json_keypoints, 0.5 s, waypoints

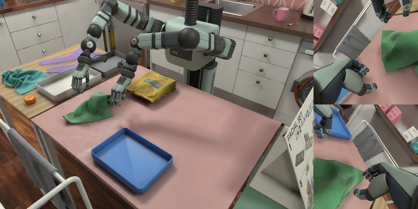R 629 -210 921, 7 3 -100, 94 32 8, 40, tips 12 13 104, 18 66 105, 3 66 105, -10 66 102. L 566 -39 895, 4 0 -100, -100 -7 -4, 35, tips 13 -16 104, 17 -63 105, 3 -64 105, -10 -64 102. Base. Camera 1161 662 1534, -63 -51 -59, -63 78 0
{"right": {"points": [620.2, -213.4, 1040.2, 600.3, -219.6, 918.2, 657.3, -200.1, 923.0], "thumb": [12.5, 13.0, 104.3], "index": [17.9, 65.9, 105.2], "middle": [3.2, 66.1, 105.3], "ring": [-10.4, 66.3, 102.4]}, "left": {"points": [561.9, -39.2, 1014.6, 539.0, -40.6, 893.6, 593.9, -36.8, 895.7], "thumb": [12.8, -15.8, 104.3], "index": [17.4, -63.1, 105.2], "middle": [3.3, -63.6, 105.2], "ring": [-10.3, -64.0, 102.4]}, "base": [0.0, 0.0, 0.000]}

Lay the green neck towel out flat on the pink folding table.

{"right": {"points": [741.1, -205.2, 994.7, 727.7, -211.1, 871.8, 782.0, -186.2, 879.5], "thumb": [12.3, 12.8, 104.3], "index": [17.9, 65.5, 105.2], "ring": [-10.5, 66.0, 102.4]}, "left": {"points": [599.4, -81.4, 974.8, 575.9, -91.6, 854.8, 623.4, -72.6, 854.8], "thumb": [12.9, -16.8, 104.5], "index": [17.4, -60.7, 105.1], "middle": [3.3, -60.8, 105.2], "ring": [-10.3, -61.0, 102.4]}, "base": [-0.1, 0.0, 0.000]}
